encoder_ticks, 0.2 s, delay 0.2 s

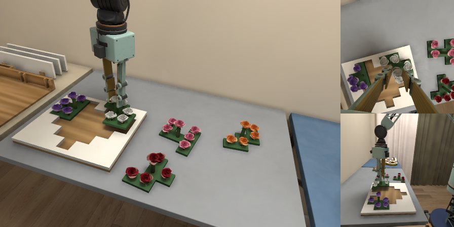R joints 37 51 92 0 37 26, 709 -506 121, 0 1 -100, -89 -45 0, 38. Torso joints 193. Base. Camera -2 -369 589, 72 -36 -59, -40 -91 8
2466,2632,3100,2050,2465,2349,38,193,0,0,2048

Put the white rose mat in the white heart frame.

2466,2651,3104,2050,2439,2349,35,193,0,0,2048
